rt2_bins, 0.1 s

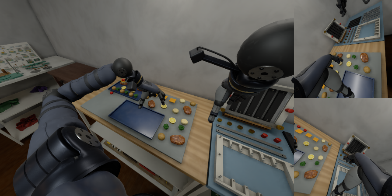R 439 36 327, 0 0 -100, 100 0 0, 96, tips 15 -12 123, 21 106 124, 4 106 125, -13 107 122, -28 104 102. L 407 277 219, 1 -5 -100, -81 59 -4, 96, tips 15 12 123, 23 -106 124, 6 -106 125, -10 -40 66, -21 -39 60. Base. Camera 115 56 560, 59 50 -63, 65 -76 0

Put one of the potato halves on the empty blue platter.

0 128 128 128 128 128 128 0 128 128 128 128 128 128 128 128 128 128 128 128 128 128 128 129 124 124 129 128 123 0 128 128 128 128 128 128 128 128 128 128 128 128 128 128 128 128 128 128
